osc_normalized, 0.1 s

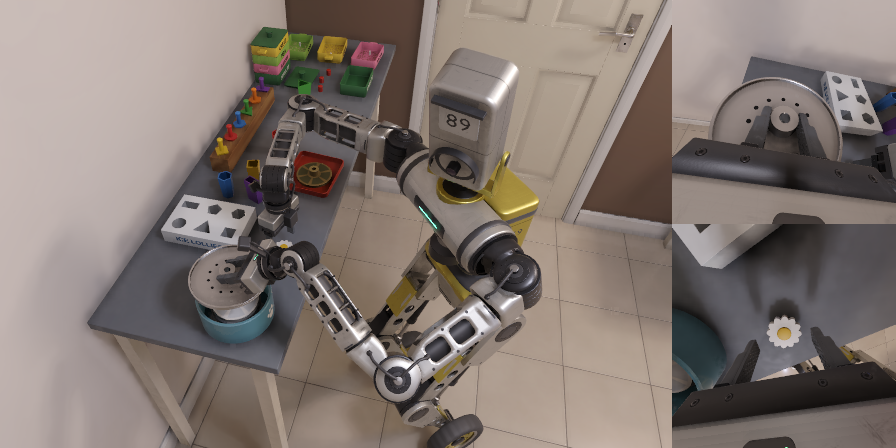R 381 -235 63, 0 0 -100, -81 -59 0, 72. L 547 -109 164, 62 -58 -53, -68 -73 0, 35. Base. Camera 613 613 1044, -28 -62 -73, -91 42 0

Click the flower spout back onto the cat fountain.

[0.002, 0.001, -0.042, 0.000, 0.000, 0.000, -0.32, 0.002, -0.001, -0.030, 0.000, 0.000, 0.000, 0.54, 0.000, 0.000, 0.000]
